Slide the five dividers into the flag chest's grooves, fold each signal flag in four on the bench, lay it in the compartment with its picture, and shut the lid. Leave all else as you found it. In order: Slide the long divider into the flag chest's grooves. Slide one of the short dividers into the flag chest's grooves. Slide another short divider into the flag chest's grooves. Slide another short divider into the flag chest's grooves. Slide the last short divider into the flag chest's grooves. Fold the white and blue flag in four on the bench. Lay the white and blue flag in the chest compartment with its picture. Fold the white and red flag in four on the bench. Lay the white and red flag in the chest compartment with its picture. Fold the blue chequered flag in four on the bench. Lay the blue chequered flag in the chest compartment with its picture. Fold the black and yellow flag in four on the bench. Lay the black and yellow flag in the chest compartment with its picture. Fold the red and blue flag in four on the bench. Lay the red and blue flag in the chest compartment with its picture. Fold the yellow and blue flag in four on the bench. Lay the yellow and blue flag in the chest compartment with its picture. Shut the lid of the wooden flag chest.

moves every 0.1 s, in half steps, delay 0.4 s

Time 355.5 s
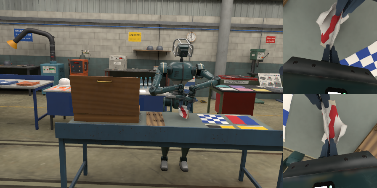C512 R606647778505599486427494432004e534611807 L623648760487599506573505568004e695576789

R494500481497470501500 L507498504497470501500
R494498481497468501500 L508500502497468501500
R495498482497468501500 L507500504498468504500e513496504
R495500482497470501500 L505500504498470504500
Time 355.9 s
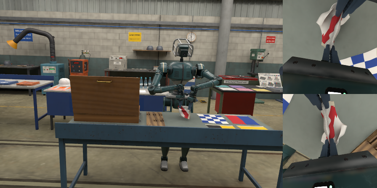C512 R605647774506599486442492419004e532609806 L625648760484599502558507581004e699577791

R496500480497470501500 L505498503497470501500
R498500481497470501500 L505500504498470499500
R498500481497470501500 L505500504497470501500
R498500481498470499500 L505500504497470501500
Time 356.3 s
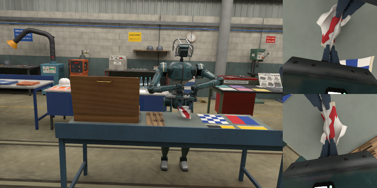C512 R604647770509599485462490408004e530606804 L626647761483599496538510592004e702576792

R499498484498474499500 L502500505497474501500
R500498487498478499500 L502500505497478501500
R501500489497484501500 L501500503498484499500
R502500492497488501500 L502500501500488500500
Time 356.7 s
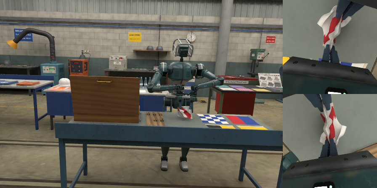C512 R603647766511598486484488402004e529603803 L627647762484598491516512598004e704577793

R500500496
L500500500500498500500
hold
hold
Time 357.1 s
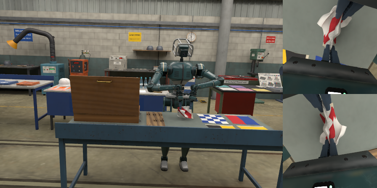C512 R604647763513598486500486401004e528601802 L628647763486598487500513599004e704577793

hold
R500500500498500499500 L500500500496500500500
R501500498492500498500 L498500499491500500500
R500502496487500500500 L499500497487500500500
R500502496482498500500 L500502496481498502500
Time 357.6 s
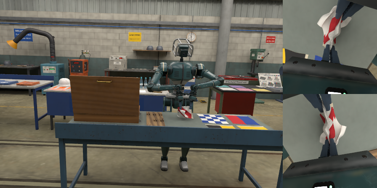C512 R603647763514598486500486401004e528601802 L628647763486598487500513599004e704577793

R499502493475500501500 L501502494475498501500
R500502491473500500500 L500502491471500499500
R500502491471500499500 L500502491470500501500
R497504492470500501500 L499504493470500501500e505510504
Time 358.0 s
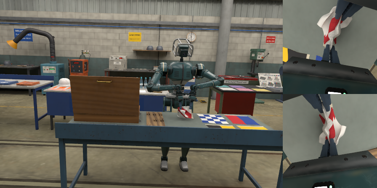C512 R603647762514597481500480402004e527601802 L627647762487597481500519598004e705577794

R500506496470500501500 L499506497470500501500
R502510501471500499500 L498510504470500501500
R499520515476500499500 L500520513475500501500
R498528526482500500500 L501528525482500500500
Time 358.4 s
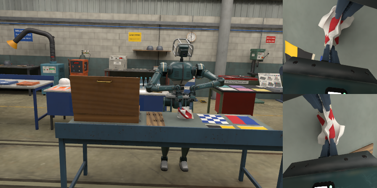C512 R603647761514591462500462408004e524603805 L627648761487591462499539592004e706579795

R501532534489500499500 L499532533489500499500
R502534537 L500534536
R500532536 L500534536497500501500
R499532538 L499534538e496522509
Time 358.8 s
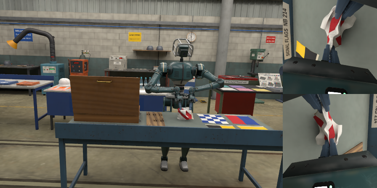C512 R603650761514582444500444417004e522606809 L627650762486582444499557582004e707584797

R501532538 L501534538500500500500
R500534540502500501500 L500534540503500499500
R500534540504500500500 L500532540504500500500
R500530540504500500500 L501532538506500501500
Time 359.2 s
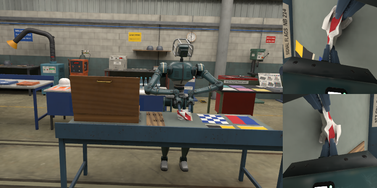C512 R603658770514579441500440420004e521611816 L627659770486579440500561579004e706592800

R500526536504500500500e499508511 L501528534506500501500
R501522530504500500500 L499524529504500500500
R501518521504500500500 L498516521503500499500
R499514515 L501512516
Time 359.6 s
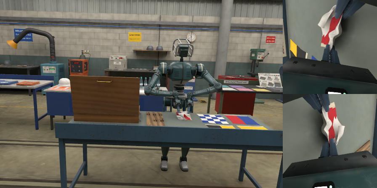C512 R603665779514580442500442419004e521615821 L627666779486580441500559581004e705597802

R500506509
hold
hold
hold
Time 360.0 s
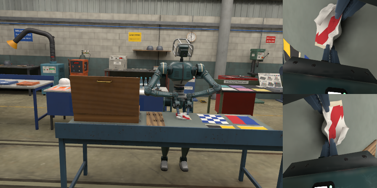C512 R603670784514582445500444417004e521616822 L627670784486582444500557582004e704600803

hold
R500500500500498500518 L500502500502500501518
hold
L500500500
hold
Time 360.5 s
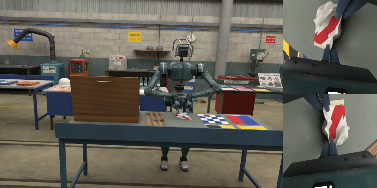C512 R603670785514582445500444417004e521616822 L627671785486582444500556583004e704600804

hold
hold
hold
R499494506504502500524 L501494507503500499524
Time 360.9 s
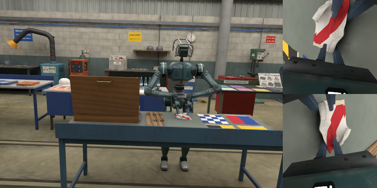C512 R603670785515582445501444417022e521616822 L627671785486582445499556583022e704600804

R498486513509502500500 L502486514507500499500
R498478519513500500500 L501478521513500500500
R498476523518500500500 L502476523518500500500e506478487
R498480517524500501500 L502478519523500498500
R499486511530500501500 L501484512530500499500
R500488504531500500500 L500490504531500500500
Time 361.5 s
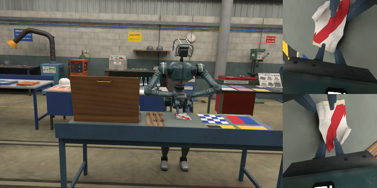C512 R603669787514584448500447415031e521616822 L627669787486584447500554584034e705600804

R500490500531500500500 L500492500532500498500
R498492499531500500500 L498492499534500499500
R497492501531500500500 L497492501531500500500
R499492502530500499500 L497492501527500500500
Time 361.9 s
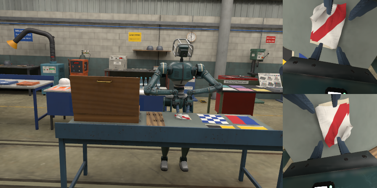C512 R602664791514593466500466406046e520613818 L627664791486593465500535593046e707593801

R500494500525500499500 L497492501524500501500
R500496500516500499500 L500496500518500500500
R500498500511500501500 L500498500512500499500
R500498500506500501500 L500498500506500501500
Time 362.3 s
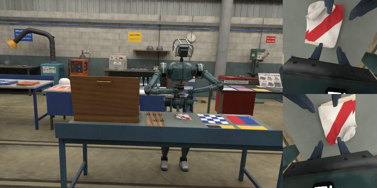C512 R602662791514598488500488401046e522611814 L627663791487598488499513599046e707589799

hold
L500500500
hold
hold
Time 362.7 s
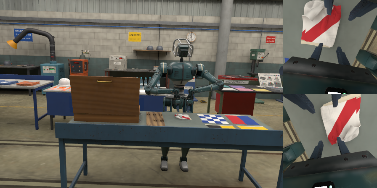C512 R602661791514599500500500400046e523610813 L627662791486599499499501600046e707588798

hold
R500512500498498499500 L499512502498500499500
R501522503496498500500 L498522504494498499500
R501534503491496500500 L498534504491496500500
R501540503489496499500 L498540504491496500500
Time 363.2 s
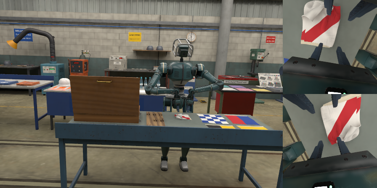C512 R602661791514599500500500400046e523610813 L627662791486599500499500600046e707588798

R501536503491496500500 L498538504491496500500
R502526501492498498500 L498528504494498499500
R502514501496498500500
hold
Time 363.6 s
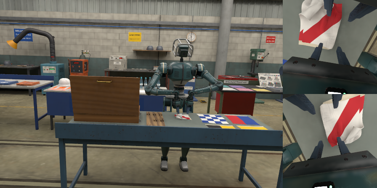C512 R602667791514599496503496400046e523611814 L627667792486599495498505600046e706591799

L500500500
hold
hold
R500502500 L500502500
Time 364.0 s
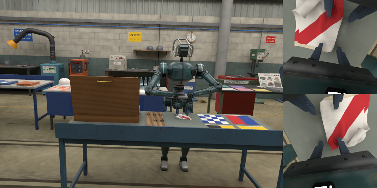C512 R602672791514599492504491400046e523613816 L626672792487599491496508600046e705594800

R500504500 L500504500
R500504500 L500504500
R500504500 L498504499
R500506500 L498504499
L500504500
R501504498 L500504500
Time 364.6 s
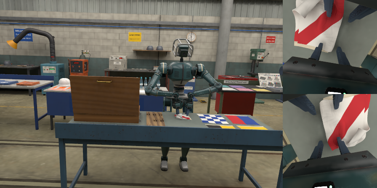C512 R602672791514599492504491400046e523613816 L626673792487599491496508600046e705595800

R501504498 L500504500
hold
hold
R501504498498500499486 L501502498500500500486
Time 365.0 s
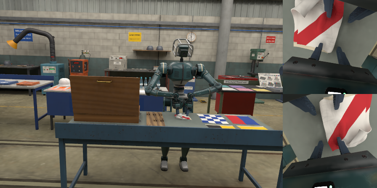C512 R602673791514599492504491400046e523613817 L626673792487599491497508600046e704595800

R502504492 L500502491
R502504487 L500502487
R500504487 L500502491
hold
hold
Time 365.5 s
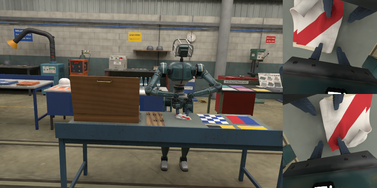C512 R602673792514599492505492400041e523613817 L626674792487599491497508600040e704595800

hold
hold
hold
R499504493500502500486 L500502496500498500490
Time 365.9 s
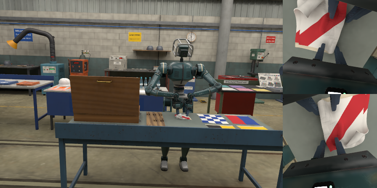C512 R603673790514599492505491400032e523613816 L626674791487599491497508600032e704595800

R500504487 L499502488500498500490
R500504487500500500500 L500504487500500500490
L501504494500502500496
R499504497
L502504501500500500497
hold
R500504500
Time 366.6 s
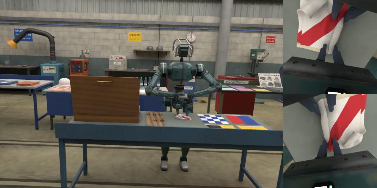C512 R603673788514599492504491400018e524613815 L626674789487599491496509600021e704595800

hold
hold
R499504497500500500491 L501504498502500501492
R500504491500500500491 L500504491502500501492
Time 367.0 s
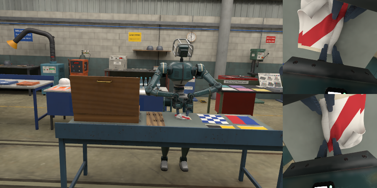C512 R603673788514599492504491400018e524613815 L626674788487599490496509599016e704595800

R499504488500500500491 L501504489500500500494
R500504496500500500494 L501506494501500498495
R499504497502500501495
R498506499502500501500
hold
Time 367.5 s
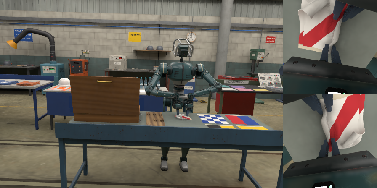C512 R603673787514599491504491401011e524613815 L626674787486599491496509600008e704595800

hold
R498504499502500501490
hold
hold
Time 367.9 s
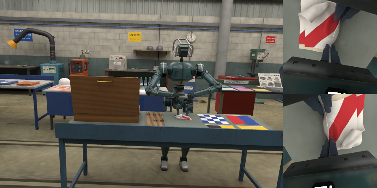C512 R603673786514599491504491401005e524613815 L626673787487599491496509600007e703594800

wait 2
R498494499 L501496498
R497480496 L502482496500498500500
R499464493 L501466494
R499450493 L501452494
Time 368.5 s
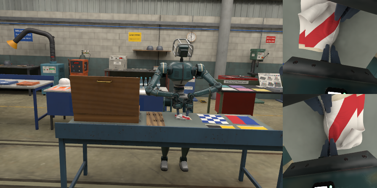C512 R603673786514599492504491400004e524613815 L626673787487599491496509600007e703594799

R500434487 L500434487
R500426482498500499500 L501424480497500501500
R500424473496502500500 L501424471496502500500
R500426469496504500500 L501426465496504500500e505450485
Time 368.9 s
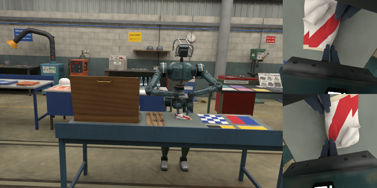C512 R603667785514599492504491400004e523611813 L626668786487599491496509599004e705591798

R500426469493504501500 L501424467494504499500e504452487
R501424476491504500500 L502422474491504500500e506460492
R500422491488504501500 L502422492489504499500e508460493
R500422504487502500500 L501422503487502500500e505458494
